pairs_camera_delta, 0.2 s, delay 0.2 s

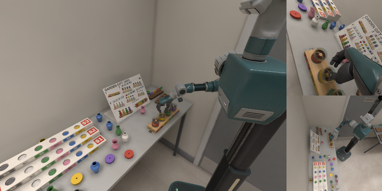R 149 119 1054, -6 84 54, -100 -7 0, 18, tips 15 30 124, 24 63 125, 6 64 125, -10 41 60, -22 41 54. Base. Camera 780, 3 -85 -53

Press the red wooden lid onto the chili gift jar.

position x=-14 y=+12 z=-24 rotation rx=+0.0 ry=+0.0 rz=-0.1 grip=+1 thumb thumb_x=+0 thumb_y=+0 thumb_z=+0 index index_x=+0 index_y=+0 index_z=+0 middle middle_x=+0 middle_y=+0 middle_z=+0 ring ring_x=+0 ring_y=+0 ring_z=+4 little little_x=+0 little_y=+0 little_z=+3 | base forward=+0 left=+0 turn_left=+0.0
